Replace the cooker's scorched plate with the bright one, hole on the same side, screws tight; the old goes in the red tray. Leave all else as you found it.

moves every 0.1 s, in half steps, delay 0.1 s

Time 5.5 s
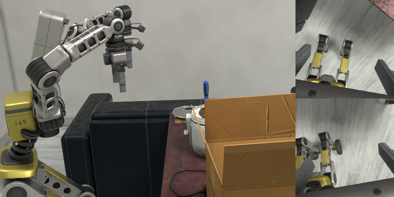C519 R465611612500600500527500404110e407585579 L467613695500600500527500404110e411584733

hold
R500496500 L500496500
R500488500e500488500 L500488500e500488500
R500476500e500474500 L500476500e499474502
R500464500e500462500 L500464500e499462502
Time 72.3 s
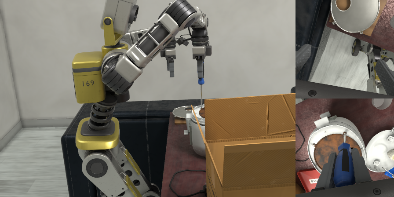C519 R543624669500600498513502599024e522550604 L516644755500600500507500400110e451605783

R496508499499390502500e522526484
R497508497499388502500e519526485
R497508497499388502500e522528484
R497508495499388502500e522532484
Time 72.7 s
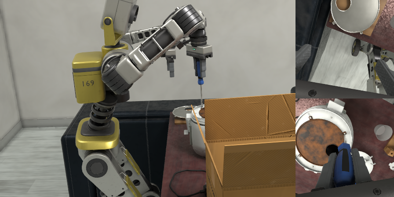C519 R543624668502600499438502578024e526555600 L516644755500600500507500400110e451605783

R497508495497388501500e519530485
R497508495497390501500
R499508496497390501500
R500508494497388501500
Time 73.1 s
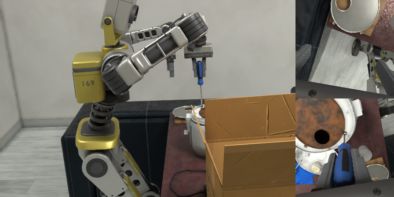C519 R543624668504600501400503509024e530560597 L516644755500600500507500400110e451605783

R502508494497388501500
R502508494497390501500e513528492
R504508495497390501500e513526493
R503508497498388499500e512528495
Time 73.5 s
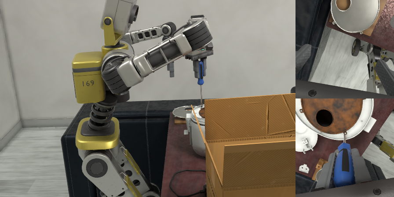C519 R543624667502600503425504434024e533566594 L516644755500600500507500400110e451605783

R503508497498388499500e511528497
R503508497498390499500
R505506497498390499500
R504506499498390499500
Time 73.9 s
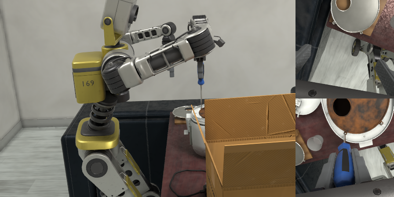C519 R543624667500600504496504400024e535572593 L516644755500600500507500400110e451605783

R504506499498390499500
R504506501499390497500
R504506501499402497500e505514506
R504506501499420497500
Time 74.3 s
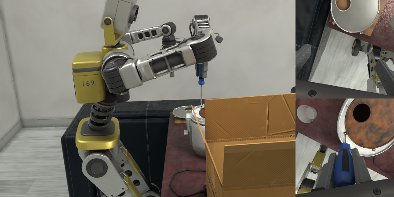C519 R544624667498600502568503427024e537577595 L516644755500600500507500400110e451605783

R502506501501454498500
R503506499501482498500
hold
hold
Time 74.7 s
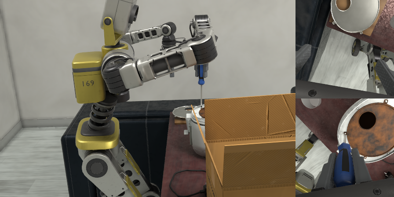C519 R544624667498600502586503449024e538578595 L516644755500600500507500400110e451605783

R502500501500510500500
R502494501498526499500
R502494501498552499500
R500496500497576501500
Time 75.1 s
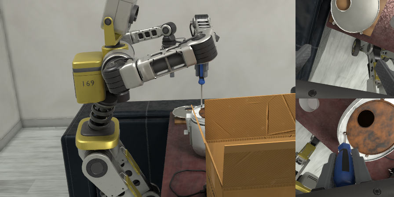C519 R544623667498600501578502438024e537578595 L516644755500600500507500400110e451605783

R501498498499596502500
R502500501497608501500e492476498
R502500501497612501500
R499500502497612501500
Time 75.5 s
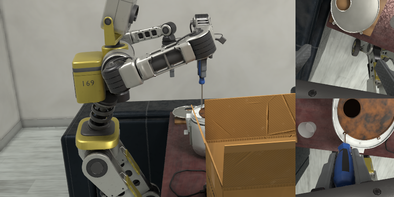C519 R544623667498600501517501401024e536574595 L516644755500600500507500400110e451605783

R500500500497614501500
R500500500497614501500e489472503
R499500502497612501500
R499498502497612501500
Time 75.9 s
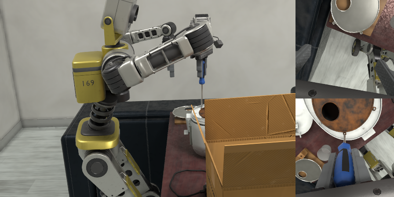C519 R544623668498600501438499422024e534569596 L516644755500600500507500400110e451605783

R500498500496614501500
R500500500496614499500e485470508
R499500502496612499500
R499500502496612499500
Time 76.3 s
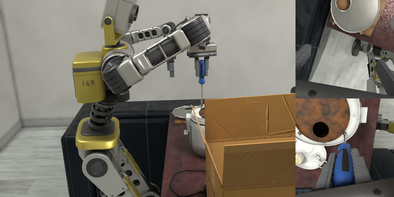C519 R544623668498600500400498505024e531562598 L516644755500600500507500400110e451605783

R502500501496614499500e482470511
R499500502498614499500
R499498502498612499500
R500500500496612499500e476470516
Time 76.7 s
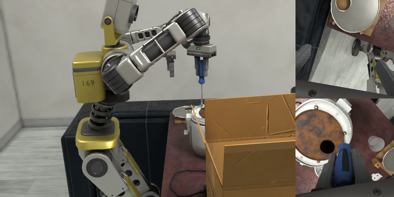C519 R544623668498600499429499571024e528557599 L516644755500600500507500400110e451605783

R500500500496614499500
R499500502496614499500
R499498502496612499500
R500500500496612499500e470468522
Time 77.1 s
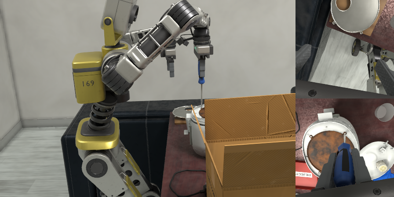C519 R544623668498600498506502600024e523551603 L516644755500600500507500400110e451605783

R502500501497612497500
R502500501497610497500
R499500502499600497500
R500500500499582497500
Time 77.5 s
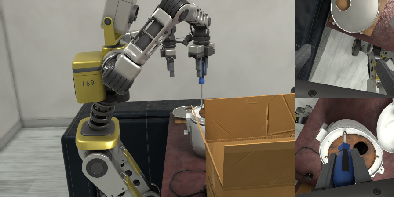C519 R544623668498600498577503564024e517545608 L516644755500600500507500400110e451605783

R500502500498548499500
R500504500
R500508500500502500500
R500510500
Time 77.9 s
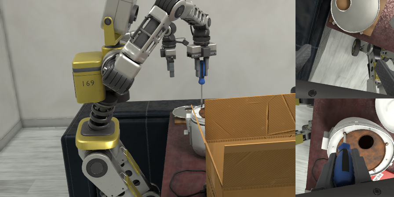C519 R544624669498600498592503538024e514543610 L516644755500600500507500400110e451605783

hold
hold
R494508494504500495500
R487508490508494488500
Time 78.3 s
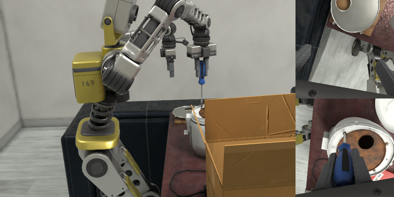C519 R544624669498600498593502538024e514543611 L516644755500600500507500400110e451605783

R488508490507466492500
R499508496501442498500
R510508503496456507500
R512508508492480512500
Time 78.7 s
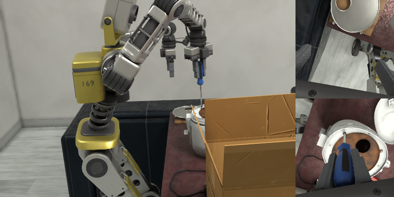C519 R543624668501600502579498561024e515543606 L516644755500600500507500400110e451605783

R508508507491478508500
R501508503497468501500
R494508494506476494500
R489508488509484490500
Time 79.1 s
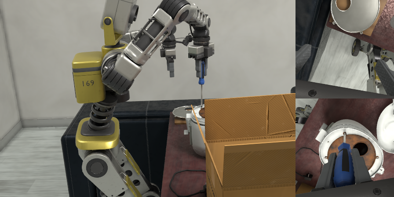C519 R544624668499600499569502572024e517545607 L516644755500600500507500400110e451605783

R493508489508472494500
R499508496503456499500
R506508506492466504500
R508508513487482507500
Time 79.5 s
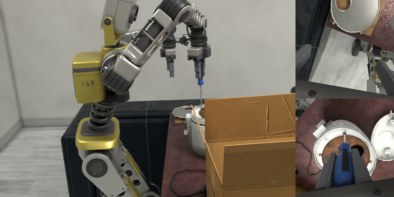C519 R543624667502600503552496585024e517544602 L516644755500600500507500400110e451605783

R505508510490478505500
R501508503497466501500
R497508491508474496500
R495508484512484495500
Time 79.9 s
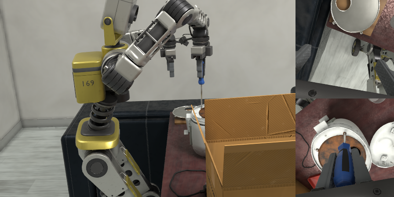C519 R544624669499600498538502593024e520548606 L516644755500600500507500400110e451605783

R496508486509472497500
R501508496503454499500e510510488
R504508508491464501500
R503508516485482502500
